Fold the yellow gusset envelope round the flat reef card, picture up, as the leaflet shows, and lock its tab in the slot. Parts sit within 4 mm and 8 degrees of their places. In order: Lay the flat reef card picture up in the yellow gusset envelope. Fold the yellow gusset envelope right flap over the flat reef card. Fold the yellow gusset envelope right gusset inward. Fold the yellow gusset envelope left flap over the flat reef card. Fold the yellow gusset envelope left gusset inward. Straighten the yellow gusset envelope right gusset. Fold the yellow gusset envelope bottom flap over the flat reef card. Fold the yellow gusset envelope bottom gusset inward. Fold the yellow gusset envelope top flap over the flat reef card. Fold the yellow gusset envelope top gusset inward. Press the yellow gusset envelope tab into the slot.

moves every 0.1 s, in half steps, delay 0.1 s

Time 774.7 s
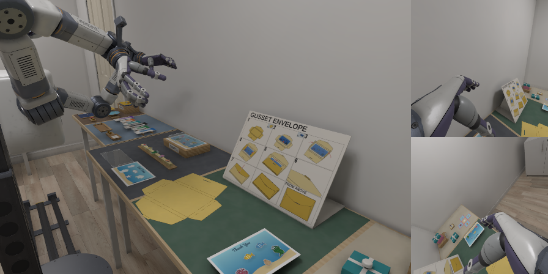C520 R463532444588545486470530409096t515488623i521606624m504606625r487607622l472604602e395484405 L448535588545562436412544480096t515512623i521394624m504394625r487393622l472396602e357583609

hold
B500497500
B500488500
B500476500
B500464500
B500454500
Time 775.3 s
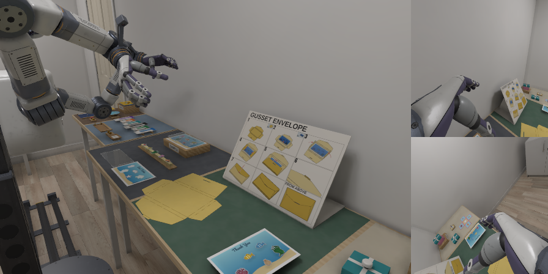C520 R466531439588545486470530409096t515488623i521606624m504606625r487607622l472604602e398484401 L451535584545562436412544480096t515512623i521394624m504394625r487393622l472396602e360583605

B500446500
B500440500
B500434499
B500432499
B500432500
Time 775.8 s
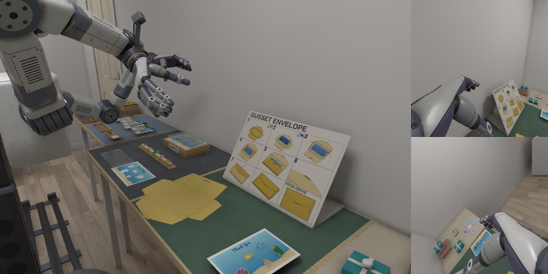C520 R484532414588545486470530409096t515488623i521606624m504606625r487607622l472604602e414484378 L470535558545562436412544480096t515512623i521394624m504394625r487393622l472396602e376583581

B500435500
B500440500
B500446500
B500454500
B500465500
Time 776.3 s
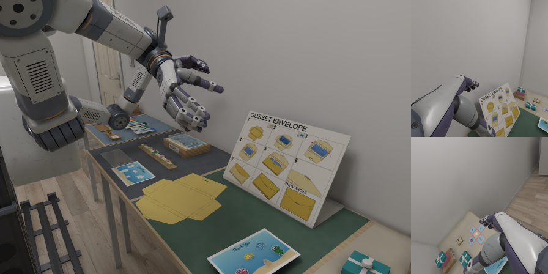C520 R504532387588545486470530409096t515488623i521606624m504606625r487607622l472604602e434484351 L489535531545562436412544480096t515512623i521394624m504394625r487393622l472396602e396583554

B500476500
B500488500
hold
hold
hold
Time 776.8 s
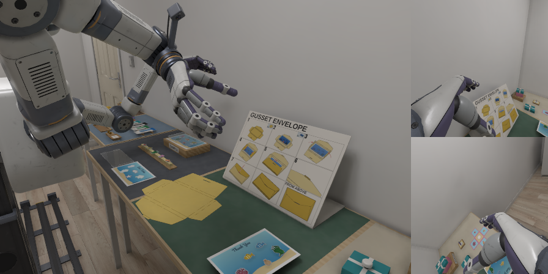C520 R509532380588545486470530409096t515488623i521606624m504606625r487607622l472604602e440484341 L494535525545562436412544480096t515512623i521394624m504394625r487393622l472396602e403583545

hold
hold
hold
hold
hold
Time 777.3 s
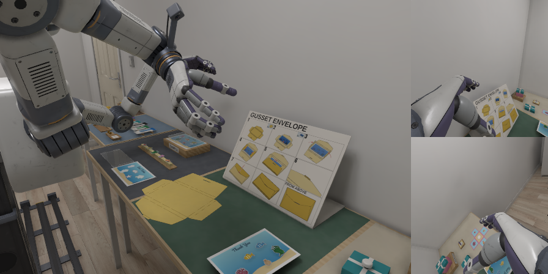C520 R508532380588545486470530409096t515488623i521606624m504606625r487607622l472604602e440484342 L494535525545562436412544480096t515512623i521394624m504394625r487393622l472396602e402583545

hold
hold
hold
R500492500e500492500 L500492500e500492500
R500478500e500478500 L500478500e500478500
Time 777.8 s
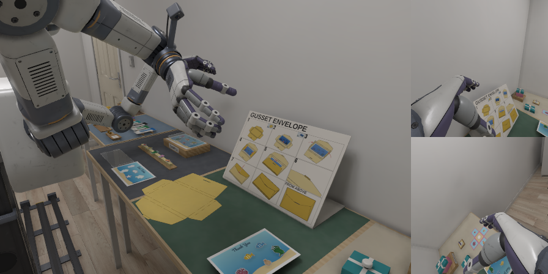C520 R508532380588545486470530409096t515488623i521606624m504606625r487607622l472604602e440484342 L494535525545562436412544480096t515512623i521394624m504394625r487393622l472396602e402583545

R500464500e500464500 L500464500e500464500
R500454500e500458500 L500454500e500456500
R500446500e494454500 L500444500e504448502
R500450500e496456498 L500450500e503452500
R500456500e500458500 L500458500e500458500
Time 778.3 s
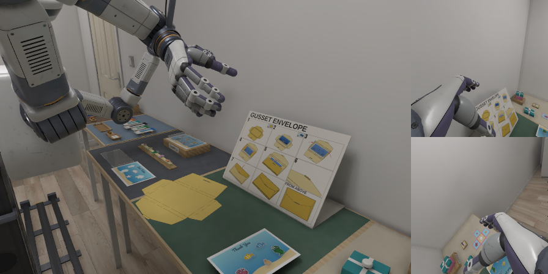C520 R508520380588545486470530409096t515488623i521606624m504606625r487607622l472604602e440475342 L494523525545562436412544480096t515512623i521394624m504394625r487393622l472396602e403573545

R500460500e500458500 L500460500e497460500
R500458500e500458500 L500458500e498458501
R500458500e500458500 L500458500e500458500
R500460500e500458500 L500460500e500460500
R500458500e500458500 L500458500e500458500
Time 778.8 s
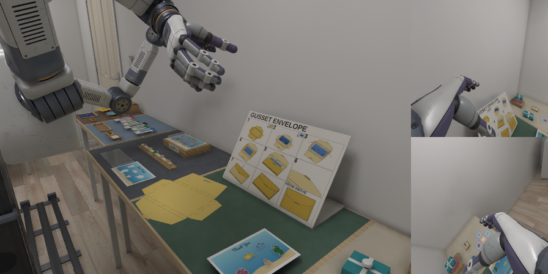C520 R508509380588545486470530409096t515488623i521606624m504606625r487607622l472604602e439464341 L494513525545562436412544480096t515512623i521394624m504394625r487393622l472396602e403562545

R500458500e500458500 L500458500e500458500
R500458500e500458500 L500458500e500458500
R500460500e500458500 L500460500e499460498
R500464500e503458500 L500464500e499464498
R500474500e507462502 L500476500e495472497
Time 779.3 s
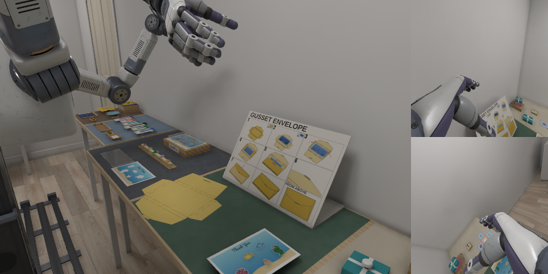C520 R508498380588545486470530409096t515488623i521606624m504606625r487607622l472604602e439453341 L494502525545562436412544480096t515512623i521394624m504394625r487393622l472396602e403551545

L500488500
hold
hold
L500498500
hold
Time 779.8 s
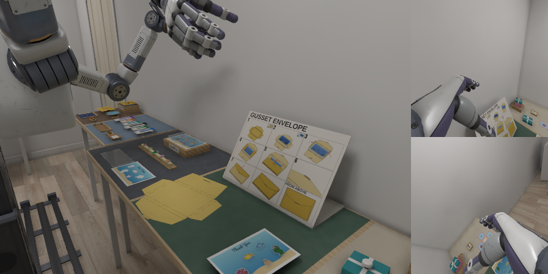C520 R509496380588545486470530409096t515488623i521606624m504606625r487607622l472604602e440448342 L494499525545562436412544480096t515512623i521394624m504394625r487393622l472396602e402547545

hold
R498500501501500502500
R500508503502500506500
R498522504505498512500
R495534507509496516500e506506495
R491546511514496522500e506506495
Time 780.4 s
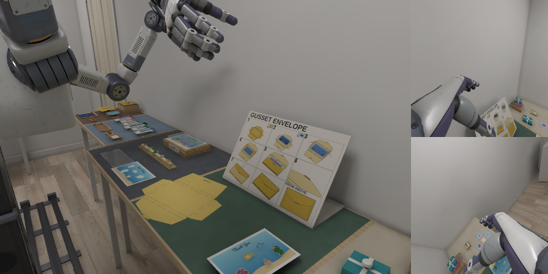C520 R508498381586549487469530410096t515488623i521606624m504606625r487607622l472604602e441449341 L494499525545562436412544480096t515512623i521394624m504394625r487393622l472396602e402547545

R486556514516496528500e512508495
R481564521520494536500e516514491
R475570529524492540500e518518490
R469576537530492545500e519520489
R461578544534492547500e521522488
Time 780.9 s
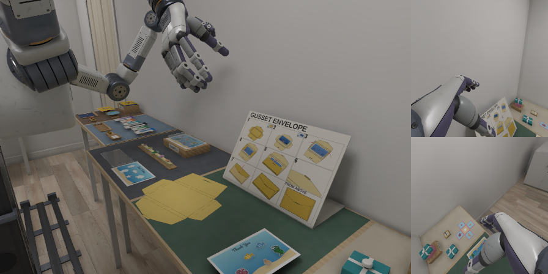C520 R503515386570572501465535413096t515488623i521606624m504606625r487607622l472604602e444451339 L494499525545562436412544480096t515512623i521394624m504394625r487393622l472396602e402547545

R452574551540494550500e525524486
R442570562544494552500e527528485
R437560574550496552500e527532485
R434548582555498556500e528536484
R436530588559502555500e528538484
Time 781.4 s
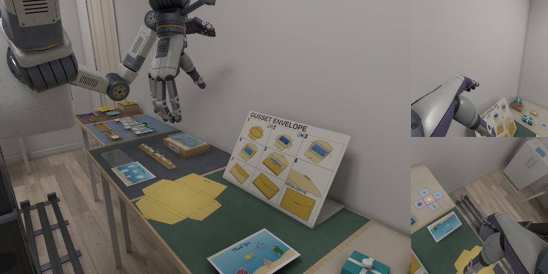C520 R488534402532588534450547427096t515488623i521606624m504606625r487607622l472604602e451458336 L494499525545562436412544480096t515512623i521394624m504394625r487393622l472396602e402547545

R441514594562506552500e528540484
R449498598565512549500e528544484
R462480600568518550500e530548483
R479466596567526548500e528550484
R501458591564534548500e528552487
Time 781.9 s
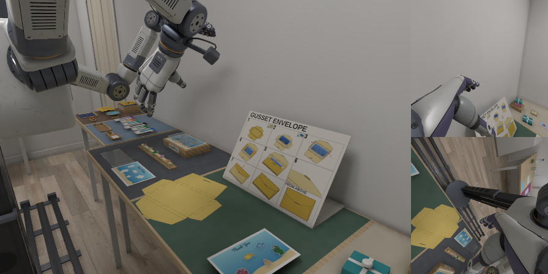C520 R472536429500562578422549461096t515488623i521606624m504606625r487607622l472604602e458468333 L494499525545562436412544480096t515512623i521394624m504394625r487393622l472396602e402547545

R524456581560540546500e528556487
R547458568554546546500e525558486
R568468555549554545500e524558488
R583482542540558544500e521558488
R592502525529558544500e518558490 L500500500
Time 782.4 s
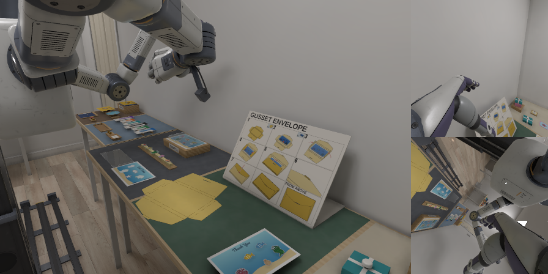C520 R481524449519519596403518515096t515488623i521606624m504606625r487607622l472604602e465481330 L494499525545562436412544480096t515512623i521394624m504394625r487393622l472396602e402547545

R597524512520560546500e516560491
R596548502512558548500e516558494
R587570492502556548500e513558497
R574590485494550552500e509558492
R554604480489544552500e509558498
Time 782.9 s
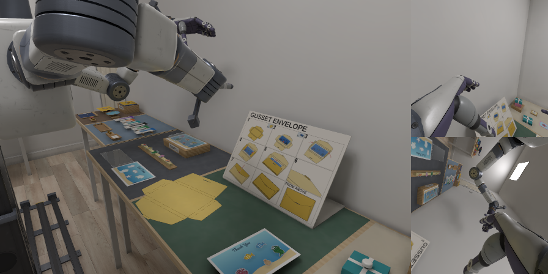C520 R507532452558522578425476562096t515488623i521606624m504606625r487607622l472604602e470496328 L494499525545562436412544480096t515512623i521394624m504394625r487393622l472396602e402547545

R533614477484538553500e506552498
R513618476481530552500
R496618477480524554500
R478614480479518552500
R463604481482512550500
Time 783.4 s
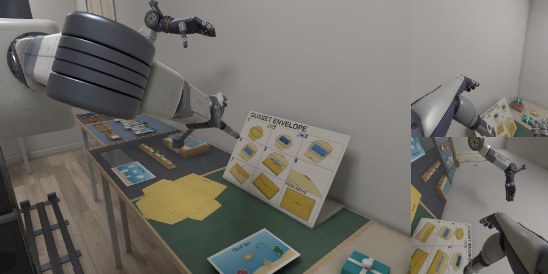C520 R514563445559561552466460585096t515488623i521606624m504606625r487607622l472604602e471510328 L494499525545562436412544480096t515512623i521394624m504394625r487393622l472396602e403547545

R453596485483508548500
R446582488485504547500
R440570491487500543500
R440558494491496539500
R442548497493496535500
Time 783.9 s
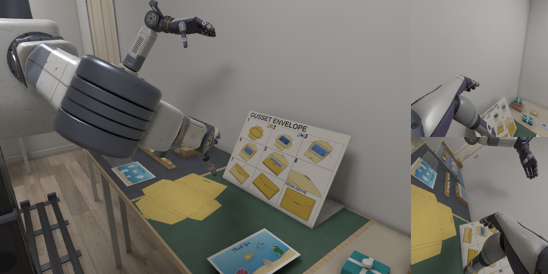C520 R500588441529588538487464592096t515488623i521606624m504606625r487607622l472604602e471520328 L494499525545562436412544480096t515512623i521394624m504394625r487393622l472396602e403547545

R448534497495496531500
R453526498496496527500
R462520498498496523500
R470516499499496517500
R480510501499498511500
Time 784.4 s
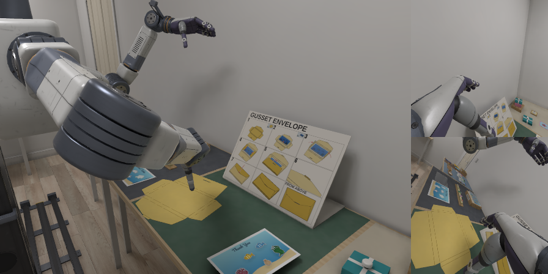C520 R486598440503594535493466594096t515488623i521606624m504606625r487607622l472604602e470527329 L494499525545562436412544480096t515512623i521394624m504394625r487393622l472396602e403547545

R487506500
hold
hold
R502504499t500501500i500499500m500499500r500499500l500499500 L502504499t500499500i500501500m500501500r500501500l500501500
R502526499t500512501i500488501m500488500r500488500l500491505 L513528494508498501500t500489501i500512501m500512500r500512500l500509505
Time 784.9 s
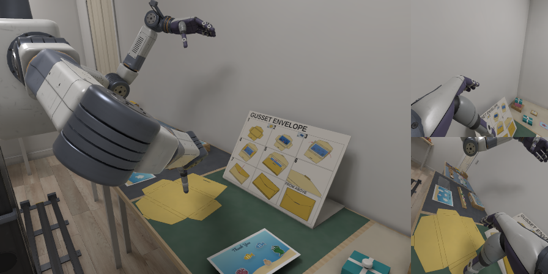C520 R482599440498594534494466594096t515488623i521606624m504606625r487607622l472604602e470528329 L494499525545562436412544480096t515512623i521394624m504394625r487393622l472396602e403547545

R500554500t500511501i500485501l500492504e495542510 L525558489517496501500t500488501i500514501r500512500l500508504
R500582500498500501500t500514501i500487501m500488500r500489500 L534592484524496501500t500486501i500513500m500512500r500512500
R504596499t500513500i500488500m500488500r500488500l501489503 L537614482530496501500t500487500i500512500m500512500r500512500l501511503
R502586499t500512500i500489500m500488500r500488500l500487502 L533626480531498503500t500488500i500512500m500512500r500512500l500513502
R499560498t500512500i500490500m500488500r500488500l500488501 L522628479531500503500t500488500i500512500m500512500r500512500l500512501
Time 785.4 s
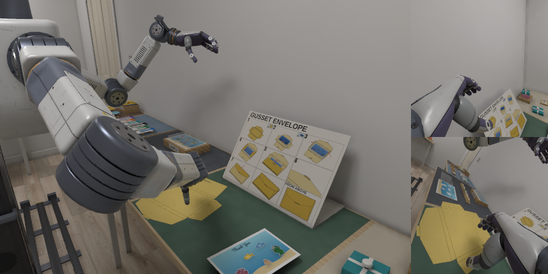C520 R483614440498594534494466594070t515504625i521588626m504591625r488591622l473591608e467541331 L500517522546572448412546485069t515496625i521412625m504409625r488409622l473409608e400554542

R500528500t500511500i500488500m500488500r500488500l499492499 L509628479530504501500t500489500i500512500m500512500r500512500l500508499
R500510500500500500500t500510500i500488500m500488500r500488500l499492499 L502630480528506502500t500490500i500512500m500512500r500512500l500508499
Rt500509500i500492500m500488500r500488500l500490500 L494628481525508502500t500491500i500507500m500512500r500512500l500510500
Rt500509500i500494500m500495500r500495500l500495500 L486628480524508503500t500491500i500505500m500505500r500505500l500505500
Rt500503500m500495500r500495500l500495500 L476628478523510502500t500497500i500503500m500505500r500504500l500505500
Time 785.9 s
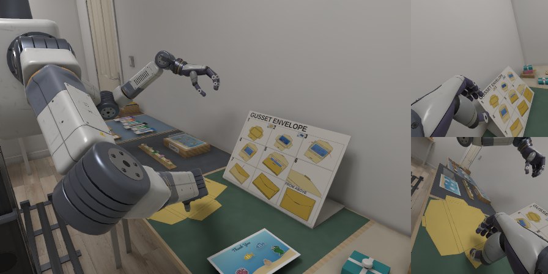C520 R483623439498594534494466594035t515521625i521570626m504571625r488571622l472574609e464548333 L503551518543584467411546500034t515479625i521431625m504429625r488429622l473427609e392567538

Rt500504500 L468628477523512502500t500496500r500502500
Rt500504499i500496499m500497499r500498500l500498500 L459622477520512502500t500495498i500504499m500503499
Rt500501500i500499500m500499500 L454618476518514503500t500499500i500501500m500501500
Rt500501500 L441614474517516504500t500500501
L433608473515518506500t500501501
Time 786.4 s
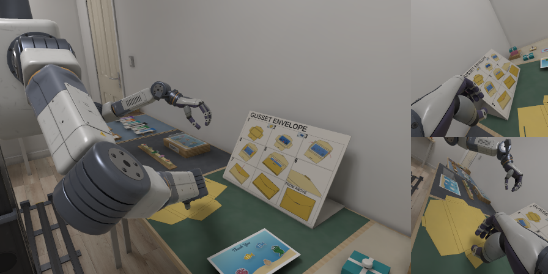C520 R483623439498594534494466594023t515528624i521565625m504566625r488567622l472569609e464548333 L494584512539590479411543518021t515471624i521435625m504434625r488433622l473431609e377577534

L426604471514518504500
L426600474511516504500
L431592477508514504500
L442580481505512503500
L456564485503510503500
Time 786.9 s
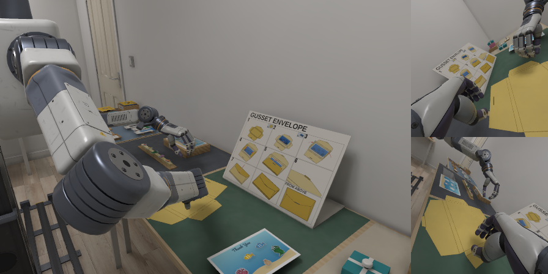C520 R483623439498594534494466594023t515528624i521566626m504566625r488567622l472569609e464548333 L475612505533593485414536536023t515472625i521434625m504434625r488433622l473431609e358582533

L464550489503508503500
L479528494
hold
hold
hold
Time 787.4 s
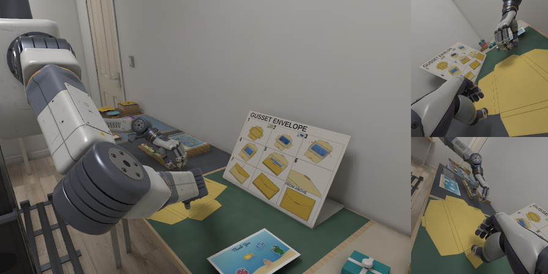C520 R483623439498594534494466594023t515528624i521566626m504566625r488567622l472569609e464548333 L467622503531594485416534542023t515472625i521434625m504434625r488433622l473431609e352582533

hold
R497524500 L502524496
R496546498 L504548492
R496550498 L502552490
R499538498 L502538496e504508483
R500528500 L500528500
R500520500 L500520500
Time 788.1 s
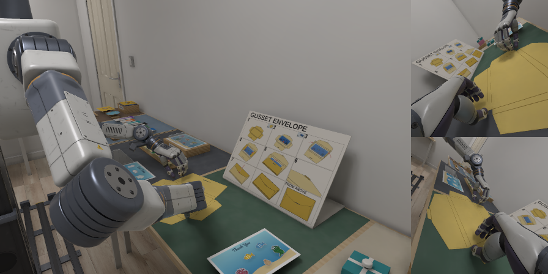C520 R482632439497594534494466594023t515528624i521566626m504566625r488567622l472569609e460555335 L468632502531594485416534542023t515472625i521434625m504434625r488433622l473431609e353584530

Rt500499500 Lt500501500
R500510500500498500500
Rt500496501 Lt500504501
Rt500495501
R498508504 Lt500505501
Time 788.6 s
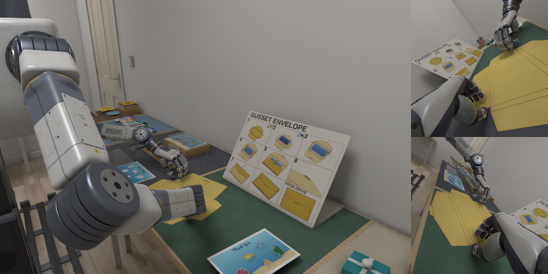C520 R482633439498594534493466594021t515531623i521566626m504566625r488567622l472569609e459557335 L468633502531594485416534542020t515470624i521434625m504434625r488433622l473431609e354584530

R499506511t500494502 L501508492
R503506519t500493502e512504511 L501506483t500506501
R513506515e510506512 L499506477t501506501
R524508503 L493506477
R534508497 L489506475t503505502
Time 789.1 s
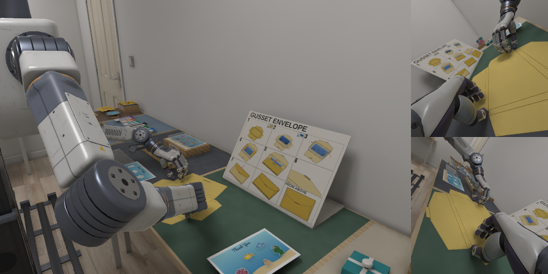C520 R483633441498594534493466594024t518527625i521566626m504566625r488567622l472569609e462556337 L468633499531594485416534542022t513472624i521434625m504434625r488433622l473431609e354585528

R540508495t495494501 L490506472
R546506495t494493501 L488508468t504506502
R547506494t493493501 L489508465
R549508496t493492501 L489508462t505506501
R550508497t493492501 L488508458t505506501
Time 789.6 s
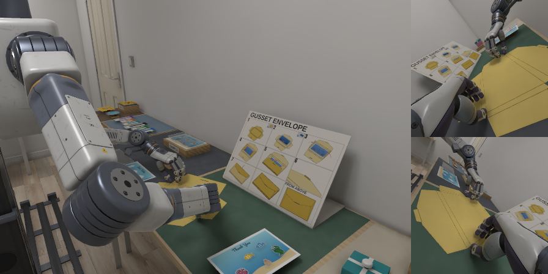C520 R492633440497594534493466594021t517530624i521566626m504566625r488567622l472569609e462559339 L465633493531594486416534542023t513472625i521434625m504434625r488433622l473431609e351587525

R548508498t493491501 L488508455t505506501
R551508499 L491510452t505505501
R551508501t494490501 L494510450
R549508503t494490501 L494510450
R548508504t494490501 L494510447t505505500
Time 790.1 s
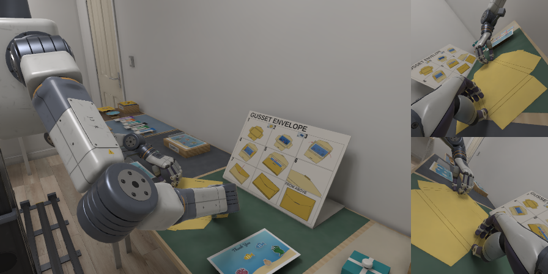C520 R504633440497594534494466594022t515529624i521566626m504566625r488567622l472569609e465562344 L463632482531594486416534542024t514473625i521434625m504434625r488433622l473431609e349590517

R548508504t495490501 L496510446
R544508505 L498508444
R542510506e518506527 L500508445
R539510509 L502508446t503504501
R539510509 L503508445
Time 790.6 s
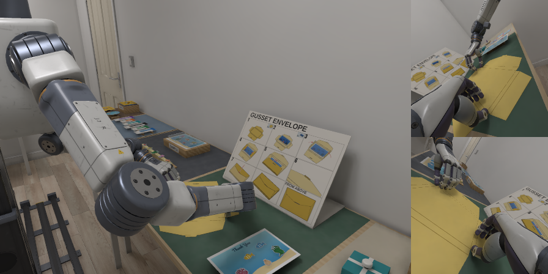C520 R515633442497594534494466594024t515527624i521566626m504566625r488567622l472569609e469564351 L462633469531594485416534542025t516474624i521434625m504434625r488433622l473431609e349593507

R533510508 L506508448
R531510508 L506508451t502502502
R529510510 L507508452
R526510509 L508508454t501502501
R522512508t496494501 L509510458
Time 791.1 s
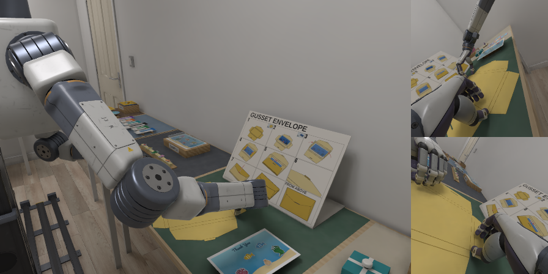C520 R522632444497594534494466594025t514526625i521566626m504566625r488567622l472569609e472565357 L464632457531594485416534542024t516474625i521434625m504434625r488433622l473431609e351595496

R519510507 L507508465
R517498501 L503496479
R514488498t496495500 L498486494
R509488498t497497500 L497484500t500501500
Rt502503500 Lt498498500
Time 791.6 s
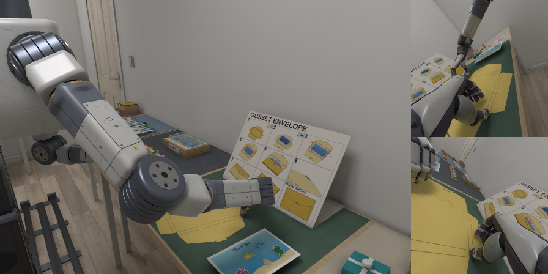C520 R527632446497594534494466594030t511521625i521566626m504566625r488567622l472569609e474565360 L465631450530594485416534542026t517475625i521434625m504434625r488433622l473431609e351596490

Rt503506500 Lt498497499
R500498500t504505499
R502496499 L501496502
R500470497497500500500 L501472502
R496446493490496501500t500501500 L502448506500502500500
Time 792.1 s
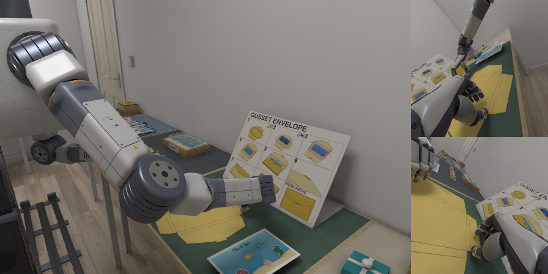C520 R527630446498594534493466594025t515527624i521566626m504566625r488567622l472569609e474565359 L464630450531594485416534542023t515473624i521434625m504434625r488433622l473431609e351596490

R486452475471486496500 L509446529501510502500
R477476454452478493500 L519462560501518504500e548486603
R473494444441474489500 L527480582502522506500e559474628
R475500445440474488500 L530492585502524506500
R472500442440474485500 L526492577501522504500
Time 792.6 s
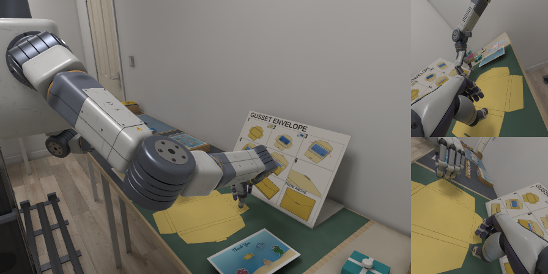C520 R523622436500600504480496598024t515527624i521566626m504566625r488567622l472569609e480552352 L467620460527595483420532551023t515473624i521434625m504434625r488433622l473431609e359593507

R470500439440474482500 L520494564503518503500
R470502439441472479500 L516498550503514503500
R471502441444474477500 L512500539503512503500
R473504450451476476500 L508500525
R475504455459480480500 L504500507500502500500
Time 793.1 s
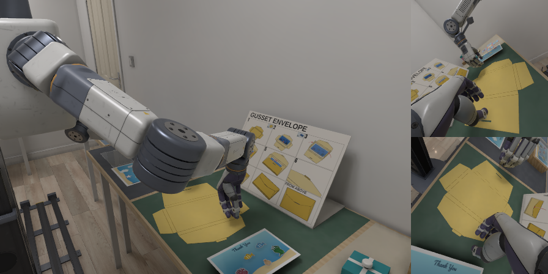C520 R516622418522587455462550578024t515528624i521566626m504566625r488567622l472569609e484545353 L472618476521596482428528564023t515473624i521434625m504434625r488433622l473431609e368586524

R479504463467482483500
R484502469474486485500
R491502484487492490500
R496502495495498497500
hold
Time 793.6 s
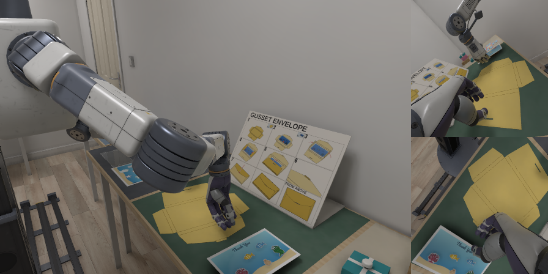C520 R513621409541567439463574556024t515528624i521566626m504566625r488567622l472569609e484545353 L473618477521596481429528564023t515473624i521434625m504434625r488433622l473431609e369585525

hold
Li500499500
Lt500504501i500494501m500503497r500501499
Lt499516502i498481502m501515486r501512493l501505499
Lt500529501i496472501m501523467r502523476l505522488
Lt501531499i495469497m502518457r502525457l507530468
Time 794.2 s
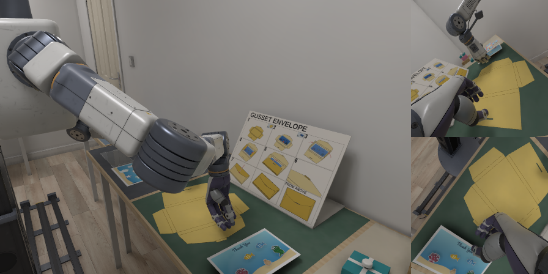C520 R512622409541567438463574555024t515528624i521566626m504566625r488567622l472569609e484546353 L473618477521596481429528564029t515478625i521426627m504440621r488437620l473433609e369585524

Lt500525497i496479496m501506466r502512458l505523459
Lr501503474l501507466
Lm500499494r500500490l500499483
Ll500498494
Lr500500496l500499497
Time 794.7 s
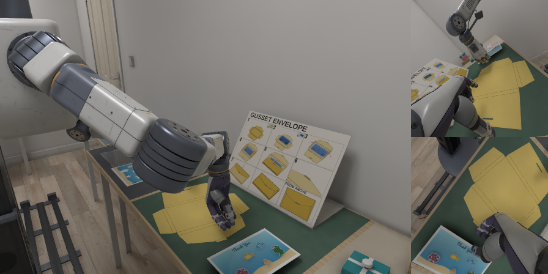C520 R513622409541567438463574556024t515528624i521566626m504566625r488567622l472569609e484546353 L473618477521596481429528564071t515512623i515395624m506456575r490460570l479462563e369585524

Ll500500498
hold
hold
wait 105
R502512496 Lt500494501i500506501
R504526492 Lt501484501i500517500
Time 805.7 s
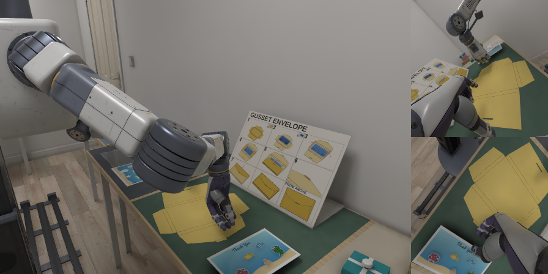C520 R513622409541567438463574556024t515528624i521566626m504566625r488567622l472569609e484546353 L473618477521596481429528564071t515512623i515395624m506456574r490460566l479461560e369585524

R508534488 Lt501484499i500516497
R510532484e500500500 Lt500487494i500514490
R515524477 Lt500493493i500506492
R518516472 Li500503493
R518508472 Lt500497494
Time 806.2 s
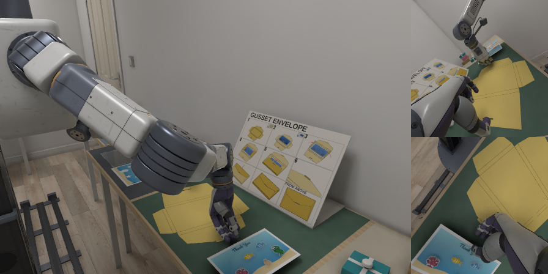C520 R515629404541567438463575555024t515528624i521566626m504566625r488567622l472569609e484546353 L473618477521596481429528564040t516492618i515417616m506456574r490460566l479461560e369585524

R518504475 Lt500496498i500503499r500500499
R514500480 Lt497498497i499500500
R510500484 Lt500500498
R505500490 Lt500501498i500499500
hold
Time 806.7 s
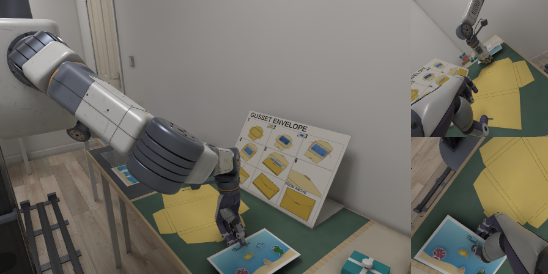C520 R519630399541567438463574556024t515528624i521566626m504566625r488567622l472569609e483544350 L473618477521596481429528564036t515489613i515418614m506456574r490460566l479461560e369585524

Lr500500501
hold
Rt500505500i500494500m500495500r500495500l500495500
hold
Rt500505500i500493500m500494500r500494500l500495500
Rt500505500i500493500m500494500r500494500l500495500
Rt500504500i500493500m500494500r500494500l500495500
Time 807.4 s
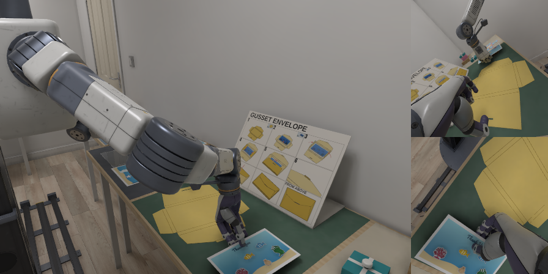C520 R519630399541567438463574556014t515532624i521560626m504561626r488562622l472564609e483544350 L473618477521596481429528564037t515489613i515417614m506456574r490460566l479461560e369585524

Rt500504500i500493500m500494500r500494500l500495500
Rt500500499i500498499m500494500r500494500l500495500
Rt500504499i500495498m500499499r500499499l500491500
Rt501511497i499493497m500499499r500498499
Rt502518494i499494497m500499498r500497499
